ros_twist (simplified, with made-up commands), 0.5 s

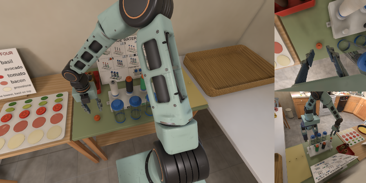R 404 248 103, -1 -1 -100, -1 -100 1, 52. Base. Head -15 52. Camera -7 115 715, 60 -16 -78, -26 -96 0

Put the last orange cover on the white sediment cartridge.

twist: {linear: {x: -0.004, y: 0.010, z: -0.077}, angular: {x: 0.00, y: 0.00, z: 0.00}}
gripper: {position: 0.052}
cmd_vel: {linear: {x: 0.000, y: 0.000}, angular: {z: 0.000}}
head: {pan: 0.00, tilt: 0.00}
